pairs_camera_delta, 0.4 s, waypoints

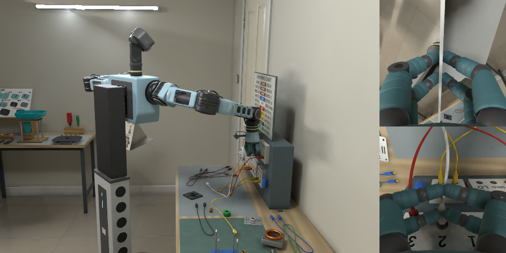R 306 153 1662, 4 98 21, -4 -20 98, 0, tips 19 -5 109, 19 6 110, -19 9 108, -19 -11 108. L -436 -136 2327, -21 98 5, 77 13 62, 0, tips 19 4 129, 19 -9 129, -19 -9 130, -19 3 129. Base. Camera 713, 1 -98 -21

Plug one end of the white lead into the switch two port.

R: position x=+13 y=+0 z=+1 rotation rx=+0.1 ry=+0.1 rz=-0.1 thumb thumb_x=+0 thumb_y=+7 thumb_z=-5 index index_x=+0 index_y=-11 index_z=-9 middle middle_x=+0 middle_y=-8 middle_z=-6 ring ring_x=+0 ring_y=+8 ring_z=-6 | L: position x=+0 y=-1 z=+0 rotation rx=+0.2 ry=+0.0 rz=+0.1 thumb thumb_x=+0 thumb_y=-18 thumb_z=-11 index index_x=-1 index_y=+32 index_z=-24 middle middle_x=+1 middle_y=+38 middle_z=-33 ring ring_x=+1 ring_y=-34 ring_z=-28 | base forward=+0 left=+0 turn_left=+0.0
